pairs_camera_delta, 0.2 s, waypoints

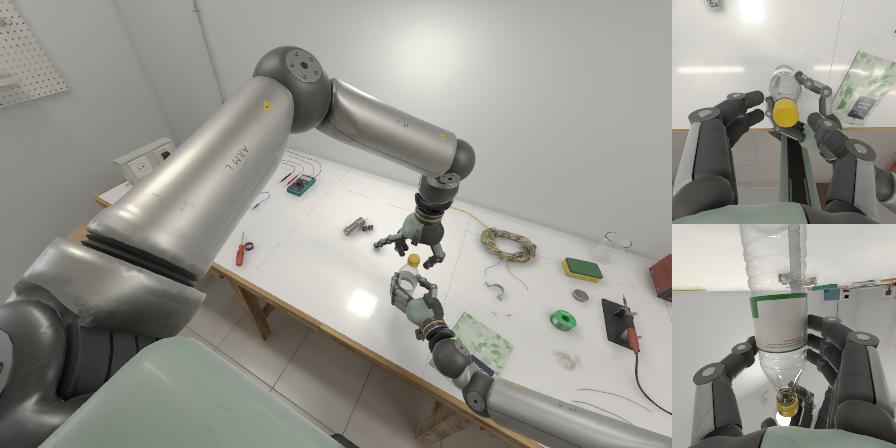R 205 165 758, -18 -52 83, -98 14 -13, 49, tips 0 -36 145, 23 31 146, 0 31 145, -23 30 146. L 202 86 687, 0 70 71, 82 41 -40, 50, tips 0 37 145, 23 -31 146, 0 -31 147, -23 -97 134. Camera 769, 0 -71 -71

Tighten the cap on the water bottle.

R: position x=+0 y=+3 z=+2 rotation rx=-0.4 ry=+0.0 rz=-0.1 grip=-15 thumb thumb_x=+0 thumb_y=+32 thumb_z=-9 index index_x=+0 index_y=-17 index_z=-4 middle middle_x=+0 middle_y=-19 middle_z=-6 ring ring_x=+0 ring_y=-14 ring_z=-3 | L: position x=+0 y=+1 z=+1 rotation rx=+0.0 ry=-1.4 rz=-1.4 grip=-1 thumb thumb_x=+0 thumb_y=-2 thumb_z=+0 index index_x=+0 index_y=-1 index_z=+1 middle middle_x=+0 middle_y=-1 middle_z=+0 ring ring_x=+0 ring_y=-5 ring_z=-4
